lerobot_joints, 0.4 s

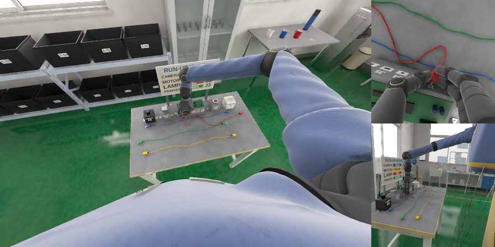R joints 79 24 -106 93 -70 -11 47, 724 -64 64, -1 0 -100, -36 93 0, 7, tips 0 -14 176, 15 14 178, -15 18 179. Torso joints 882. Camera 127 -11 883, 53 -5 -85, -9 -100 0
{"j1.pos": 78.8, "j2.pos": 24.5, "j3.pos": -106.2, "j4.pos": 93.2, "j5.pos": -70.2, "j6.pos": -11.1, "j7.pos": 46.9, "grip.pos": 5, "thumb_x.pos": 0.0, "thumb_y.pos": -13.8, "thumb_z.pos": 175.6, "index_x.pos": 15.2, "index_y.pos": 13.8, "index_z.pos": 177.8, "middle_x.pos": -15.2, "middle_y.pos": 18.0, "middle_z.pos": 179.0, "t1.pos": 881.8}

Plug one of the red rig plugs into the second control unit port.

{"j1.pos": 78.7, "j2.pos": 24.9, "j3.pos": -106.0, "j4.pos": 93.9, "j5.pos": -70.2, "j6.pos": -11.5, "j7.pos": 48.1, "grip.pos": 9, "thumb_x.pos": 0.0, "thumb_y.pos": -17.6, "thumb_z.pos": 175.5, "index_x.pos": 15.2, "index_y.pos": 16.8, "index_z.pos": 177.7, "middle_x.pos": -15.2, "middle_y.pos": 21.7, "middle_z.pos": 178.4, "t1.pos": 881.9}
